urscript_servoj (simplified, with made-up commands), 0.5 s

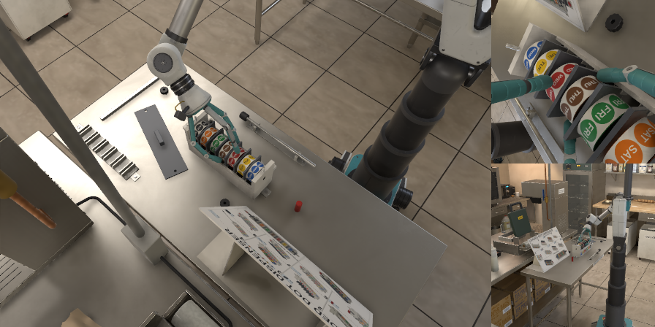R joints 18 82 -60 75 -31 61 -123, 400 -424 96, 15 72 -68, -14 -67 -73, 61, tips 0 -33 197, 36 16 199, -35 16 199. Torso joints 536. Base. Camera 855 -137 998, -43 -22 -88, -48 87 1
servoj([0.3095, 1.4233, -1.0553, 1.3164, -0.5429, 1.0613, -2.1550])
rq_move(166)
set_thumb([0.000, -0.033, 0.197])
set_index([0.036, 0.016, 0.199])
set_middle([-0.035, 0.016, 0.199])
set_torso([0.536])
set_base([0.000, 0.000, 0.0000])

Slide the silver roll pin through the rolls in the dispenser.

servoj([0.3100, 1.4308, -1.0532, 1.3296, -0.5429, 1.0573, -2.1486])
rq_move(114)
set_thumb([0.000, -0.054, 0.200])
set_index([0.048, 0.027, 0.200])
set_middle([-0.048, 0.027, 0.199])
set_base([0.000, 0.000, -0.0002])
